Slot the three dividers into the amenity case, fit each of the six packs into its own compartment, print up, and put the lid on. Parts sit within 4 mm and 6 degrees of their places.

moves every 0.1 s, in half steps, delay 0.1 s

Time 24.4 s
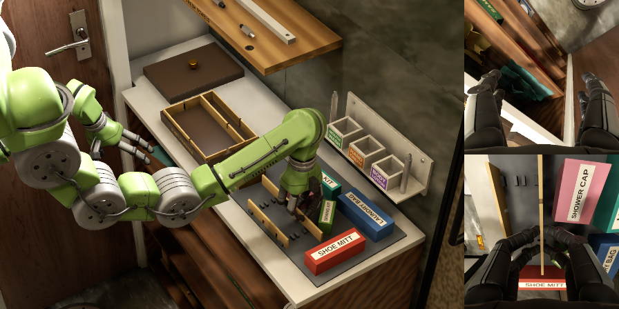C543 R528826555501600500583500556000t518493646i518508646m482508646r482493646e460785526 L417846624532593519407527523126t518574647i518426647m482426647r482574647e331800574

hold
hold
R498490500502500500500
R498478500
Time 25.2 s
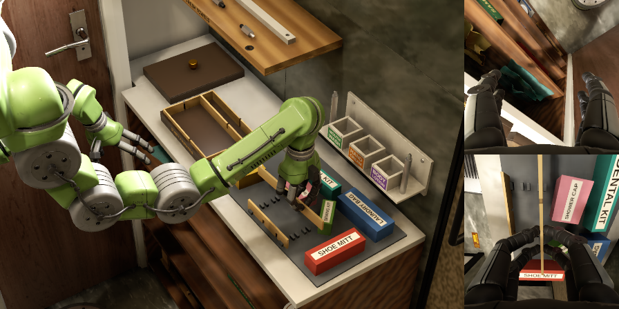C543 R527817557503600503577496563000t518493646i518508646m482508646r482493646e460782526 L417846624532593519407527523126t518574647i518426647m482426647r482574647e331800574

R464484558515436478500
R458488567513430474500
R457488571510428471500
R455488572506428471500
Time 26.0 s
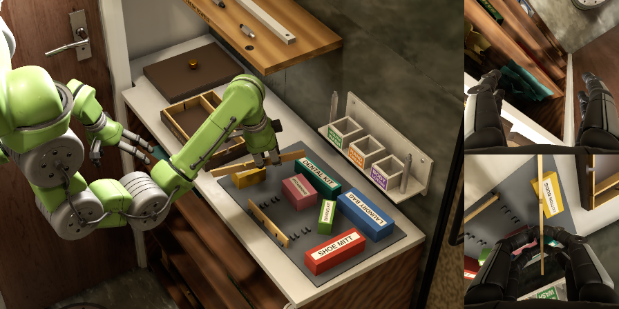C543 R510812587525593527483477596000t518493646i518508646m482508646r482493646e442791529 L417846624532593519407527523126t518574647i518426647m482426647r482574647e332800574

R444494574487432475500
R444496574484432476500
R442498576482432478500
R440500574480432480500
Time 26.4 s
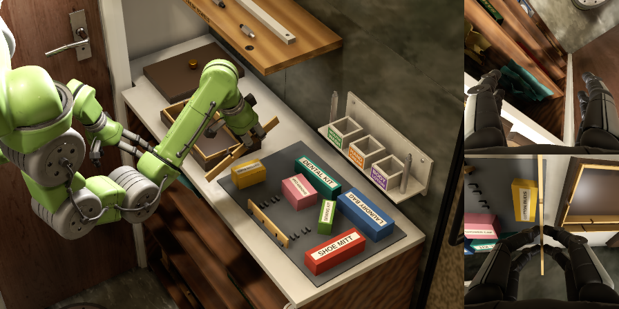C543 R499811603527591530436494576000t518493646i518508646m482508646r482493646e437791534 L417846624532593519407527523126t518574647i518426647m482426647r482574647e332800574

R440504574477430483500
R441506572474430487500
R441508572473430490500
R441508570473430492500
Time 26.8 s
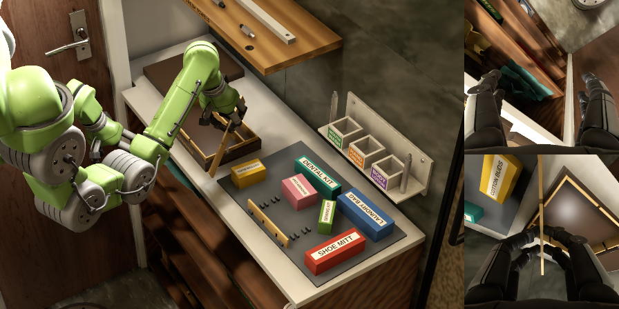C543 R485812621522594525405515528000t518493646i518508646m482508646r482493646e434785546 L417846624532593519407527523126t518574647i518426647m482426647r482574647e332800574

R440510565472430496500
R440512563471430500500
R443512558475430503500
R448510553478434506500
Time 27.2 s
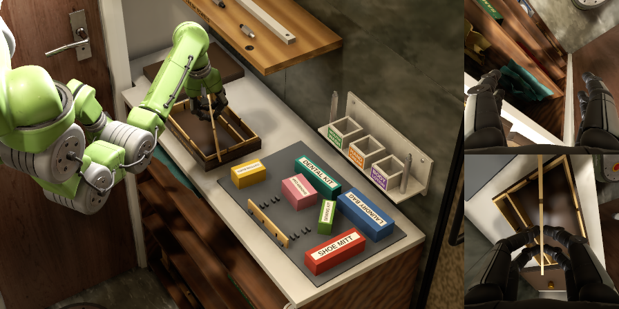C543 R473815635513598514405516474000t518493646i518508646m482508646r482493646e433774559 L417846624532593519407527523126t518574647i518426647m482426647r482574647e332800574

R459510539483450505500
R472508525489466504500
R485510511495482503500
R496508501500492502500
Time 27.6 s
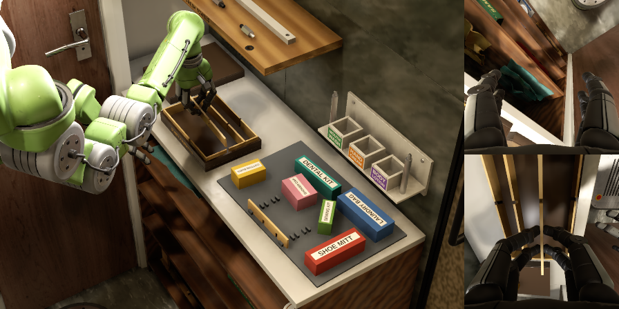C543 R467818642507600507415509449000t518493646i518508646m482508646r482493646e433767566 L417846624532593519407527523126t518574647i518426647m482426647r482574647e332800574

R499506496
R501502496
hold
hold
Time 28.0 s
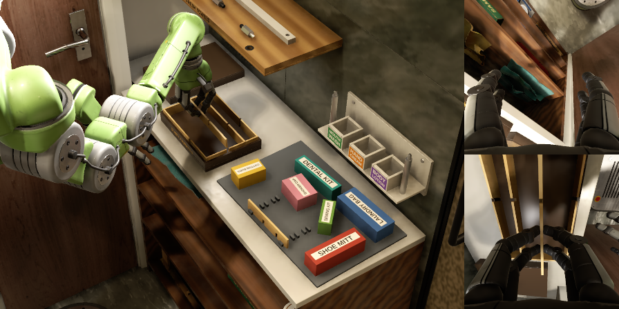C543 R467819642506600507416509447000t518493646i518508646m482508646r482493646e433767567 L417846624532593519407527523126t518574647i518426647m482426647r482574647e331800574

hold
hold
hold
R501498496
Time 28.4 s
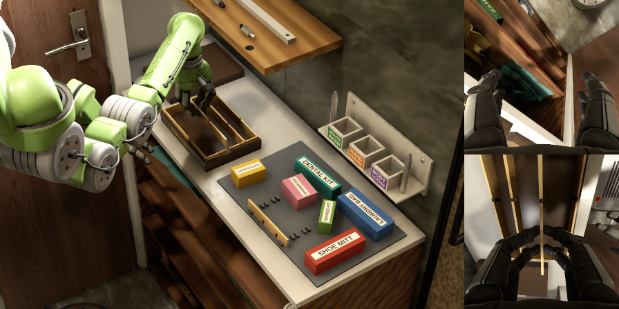C543 R467819642506600507416509447000t518493646i518508646m482508646r482493646e433768567 L417846624532593519407527523126t518574647i518426647m482426647r482574647e332800574

hold
hold
hold
R498500498
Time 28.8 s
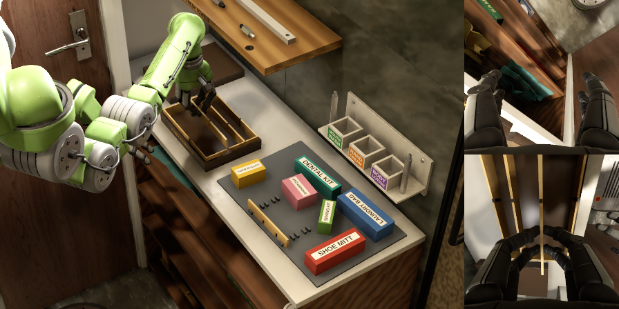C543 R467819641506600507416509447000t518493646i518508646m482508646r482493646e434768567 L417846624532593519407527523126t518574647i518426647m482426647r482574647e332800574

R498502500498502498500
R498502500
R500502498
R500506498
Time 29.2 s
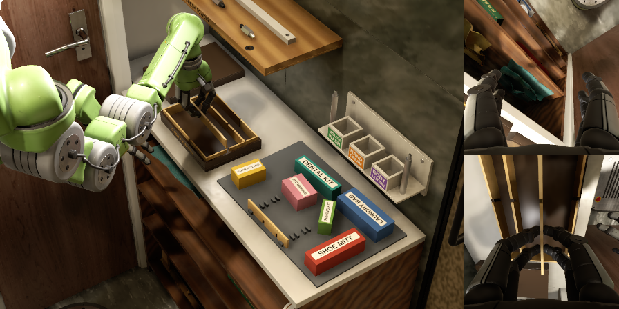C543 R467820642507600506415509448000t518493646i518508646m482508646r482493646e433767567 L417846624532593519407527523126t518574647i518426647m482426647r482574647e332800574

R500510498
R500512498
R500512498
R501512496
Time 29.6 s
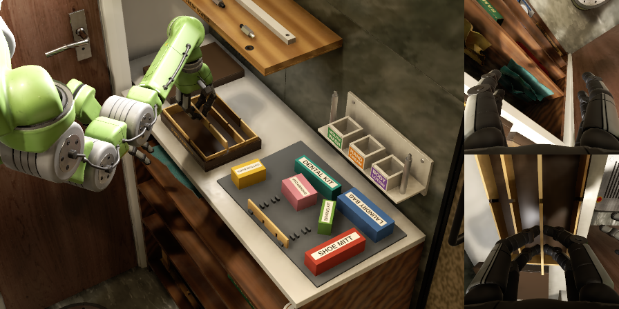C543 R467822642507600506415509448000t518493646i518508646m482508646r482493646e433768567 L417846624532593519407527523126t518574647i518426647m482426647r482574647e332800574

R501510496
R500514498500500500500
R500516498498500500500
R500518498
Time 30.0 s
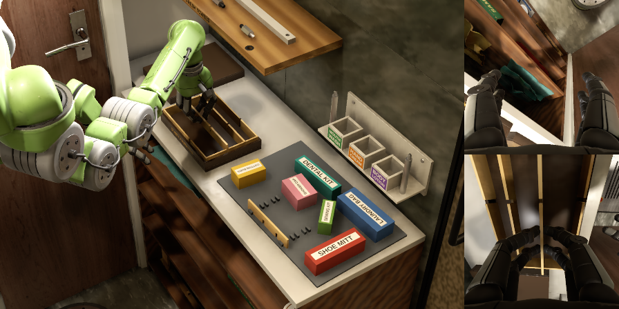C543 R467825642507600505415509448000t518493646i518508646m482508646r482493646e433769567 L417846624532593519407527523126t518574647i518426647m482426647r482574647e332800574

R498518498498500500500
R498516498
R498512498
hold
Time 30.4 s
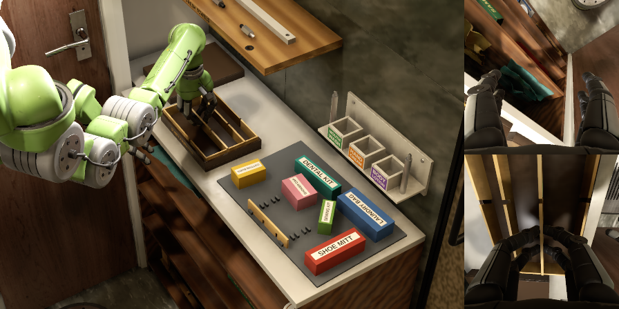C543 R468828642507600504415508447000t518493646i518508646m482508646r482493646e434769568 L417846624532593519407527523126t518574647i518426647m482426647r482574647e332800574

hold
Rt500513494i500480490m500481490r500518491
R498500498t500504498i500493497m500493497r500506497
Rt500499500i500501500m500501500r500499500
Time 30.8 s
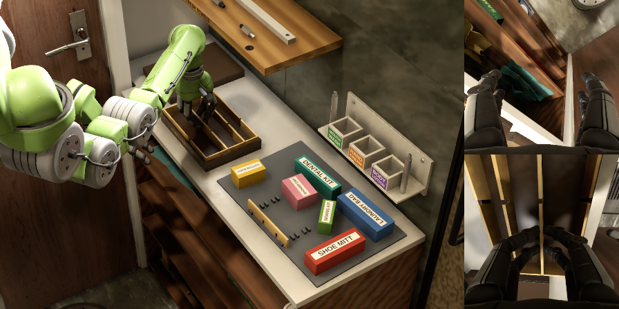C543 R468829642507600504415508447000t518492646i518508646m482508646r482492646e434769568 L417846624532593519407527523126t518574647i518426647m482426647r482574647e332800574

Rt500499500
Rt500499500i500502500m500502500r500499500
R500498498t500498500i500502500m500502500r500499500
R500488498t500497500i500504500m500504500r500497500
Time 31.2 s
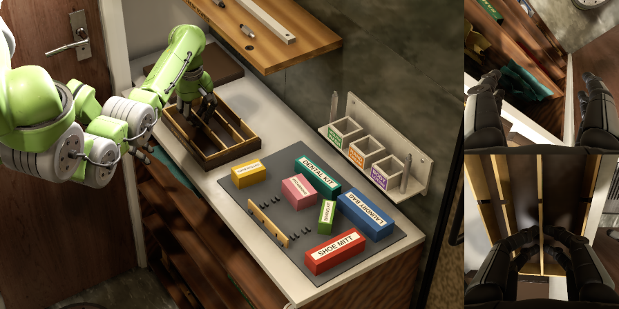C543 R467829642507600504415508447004t518490647i518510647m482510646r482490646e434769568 L417846624532593519407527523126t518574647i518426647m482426647r482574647e332800574

R501476496
R503454486505500497500 L498498498
R509438475507500495500t500499500
R522444453514500493500m500501500r500499500
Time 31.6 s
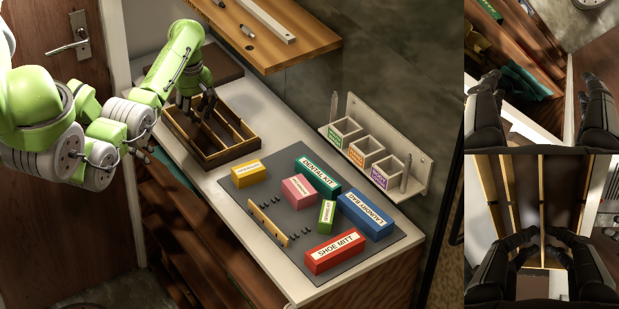C543 R468822641509599506415511448010t518487647i518513647m482513646r482487646e433769567 L417846624532593519407527523126t518574647i518426647m482426647r482574647e331800574

R532460431518498489500t500499500r500499500
R539476410521498486500
R544484403524498484500
R547492397521498486500
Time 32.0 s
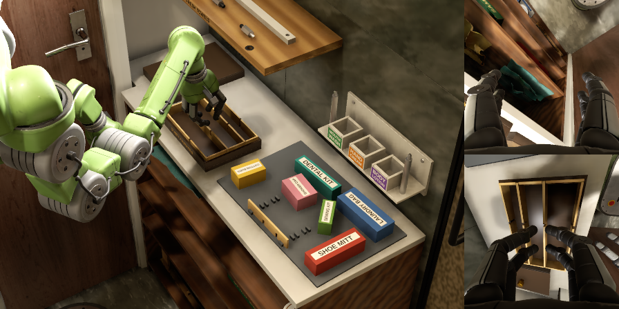C543 R475815626517596520418525449011t518486647i518514647m482514646r482487646e431779552 L417846624532593519407527523126t518574647i518426647m482426647r482574647e332800574

R547494399517498487500
R549496400511500488500
R549498402504500491500
R549498402498500491500
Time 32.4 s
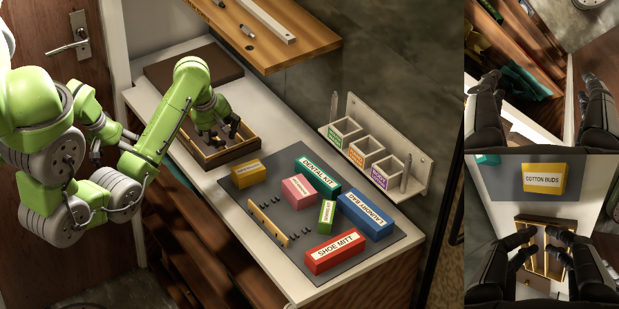C543 R486813603526591531421539452011t518486647i518514647m482514646r482486646e428791530 L417846624532593519407527523126t518574647i518426647m482426647r482574647e332800574

R549500402493502494500
R549502402486502497500
R548502404480502500500
R548504406471502500500
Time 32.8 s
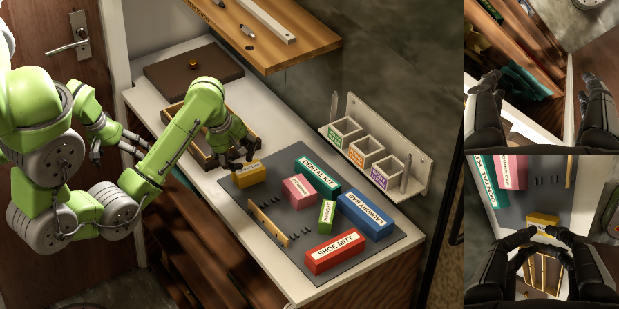C543 R496814582528593523422536450011t518486647i518514647m482514646r482486646e428791522 L417846624532593519407527523126t518574647i518426647m482426647r482574647e332800574

R548508406467504503500
R549508408462504505500
R549508408458504506500
R547508412454506507500
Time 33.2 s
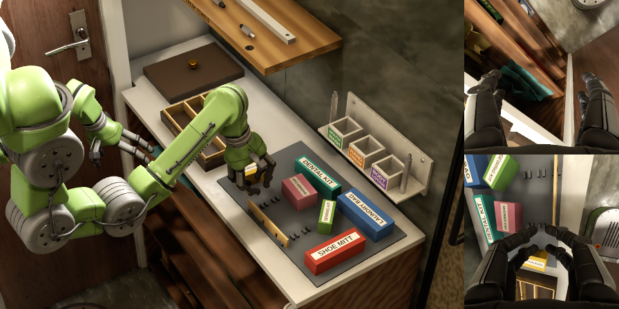C543 R505815565526597502420523445011t518486647i518514647m482514646r482486646e431787522 L417846624532593519407527523126t518574647i518426647m482426647r482574647e332800574

R543510419456506507500
R533512437466504505500
R521512459477502503500
R508510479487500502500
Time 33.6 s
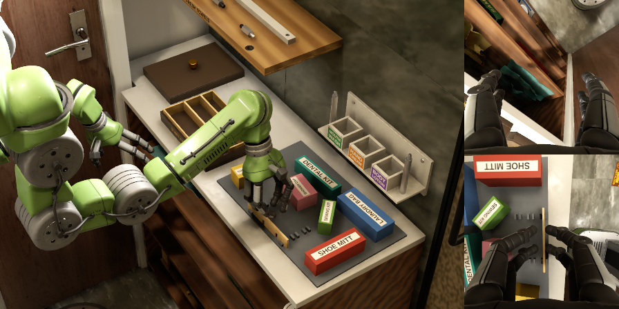C543 R513818549520595476417503444011t518486647i518514647m482514646r482486646e438780524 L417846624532593519407527523126t518574647i518426647m482426647r482574647e332800574

R502508492494500499500
hold
hold
hold
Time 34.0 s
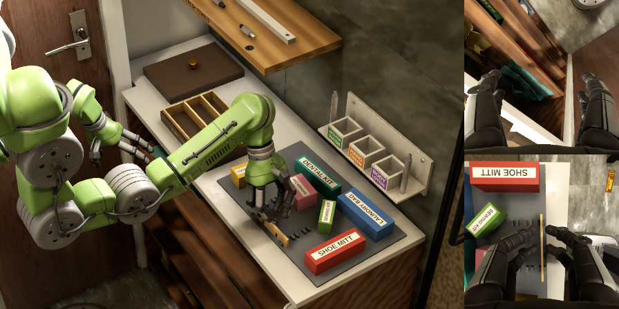C543 R514819547520594472417501444011t518486647i518514647m482514646r482486646e439780524 L417846624532593519407527523126t518574647i518426647m482426647r482574647e332800574

hold
hold
hold
R498500500
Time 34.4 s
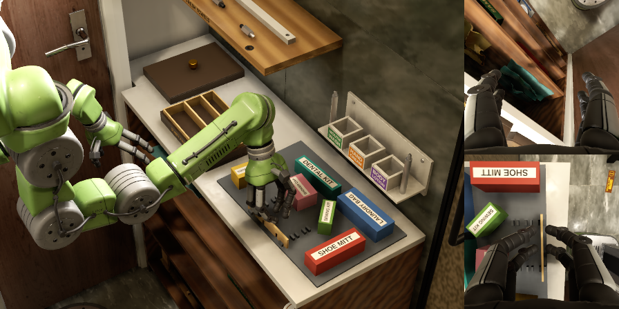C543 R514819547520594472417501444011t518486647i518514647m482514646r482486646e439780524 L417846624532593519407527523126t518574647i518426647m482426647r482574647e332800574

hold
hold
R498498500
hold
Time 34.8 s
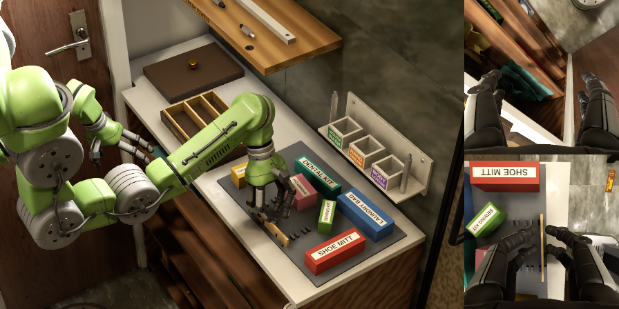C543 R514820547520594472417501444011t518486647i518514647m482514646r482486646e439780524 L417846624532593519407527523126t518574647i518426647m482426647r482574647e332800574

R500506498
R501514494
R504524493
R504532493500500502500
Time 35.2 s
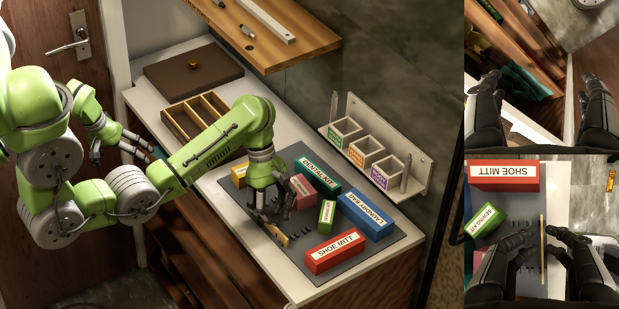C543 R514822547520594472417501444011t518486647i518514647m482514646r482486646e439781524 L417846624532593519407527523126t518574647i518426647m482426647r482574647e332800574

R503536495
R501536496
R498528498
R498518498
